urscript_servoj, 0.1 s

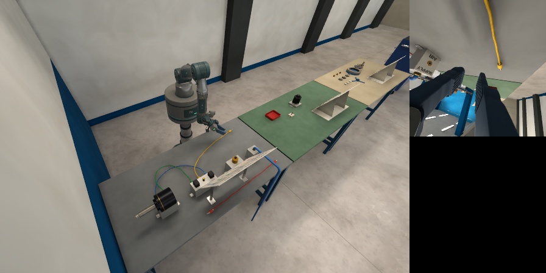R joints 5 55 128 -70 -52 -5, 482 141 110, 30 71 -63, -93 38 -1, 28. Torso joints 369. Base. Camera 1365 -582 1196, -59 36 -72, 50 86 2
servoj([0.0936, 0.9619, 2.2308, -1.2254, -0.9004, -0.0829])
rq_move(175)
set_torso([0.369])
set_base([0.000, 0.000, 0.0000])

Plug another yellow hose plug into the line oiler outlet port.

servoj([-0.0227, 0.9806, 2.2310, -1.2605, -0.9030, -0.1060])
set_base([0.000, 0.000, 0.0001])
